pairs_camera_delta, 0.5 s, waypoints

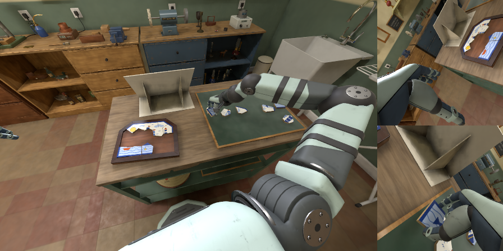R 129 -80 676, 0 61 79, -46 -70 54, 32, tips 12 10 105, 13 70 105, 5 38 53, -8 36 47. L -486 69 312, 0 60 80, -15 79 -59, 81, tips 13 10 103, 18 -89 104, 3 -90 105, -11 -90 102. Base. Head -21 53. Camera 565, 0 -61 -80

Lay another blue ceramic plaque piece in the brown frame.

R: position x=+1 y=+0 z=+1 rotation rx=-0.1 ry=-0.1 rz=+0.0 grip=-15 thumb thumb_x=+2 thumb_y=+12 thumb_z=-1 index index_x=+1 index_y=-12 index_z=-1 middle middle_x=+0 middle_y=-1 middle_z=+1 ring ring_x=+0 ring_y=+0 ring_z=+0 | L: position x=+1 y=-1 z=+0 rotation rx=-0.1 ry=-0.1 rz=+0.0 | base forward=-25 left=-127 turn_left=+16.1 | head pan=-0.1 tilt=+0.0
